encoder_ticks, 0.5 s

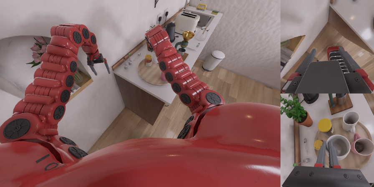R joints 50 30 -35 7 -29 -31 -101, 784 -249 197, 49 -32 -81, -83 -46 -32, 8. L joints 51 35 -32 5 14 -38 19, 655 169 177, 0 0 -100, 0 -100 0, 80. Torso joints 727. Camera 152 -12 668, 50 -9 -86, -17 -98 0
2619,2385,1644,2123,1716,1698,899,8,2623,2444,1681,2103,2211,1613,2269,80,727

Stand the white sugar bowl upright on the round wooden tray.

2478,2277,1631,2191,1322,1695,630,0,2625,2444,1680,2103,2210,1612,2269,80,727
